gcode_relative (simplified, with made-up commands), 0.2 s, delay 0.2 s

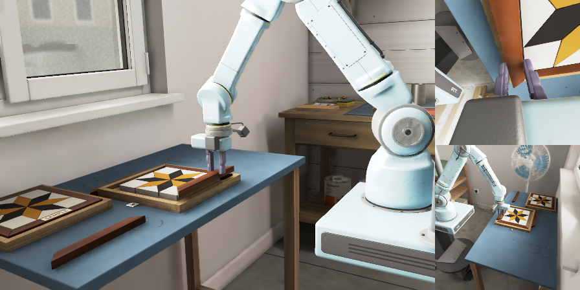R 478 115 836, 0 0 -100, 100 -1 0, 24. Camera -136 1040 1146, 54 -81 -22, -84 -55 -4

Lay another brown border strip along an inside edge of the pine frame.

G91 G1 X1.2 Y-0.6 Z-4.0 A0.0 B0.0 C0.0 S18.1
